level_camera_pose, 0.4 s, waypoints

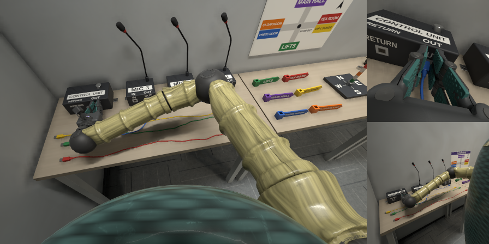R -399 576 530, -21 26 94, 98 0 22, 14. Base. Camera 632, 0 79 61, 100 0 0
R400644382479526594598500522014 B500500500

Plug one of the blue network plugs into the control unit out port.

R400644382479526594598500522030
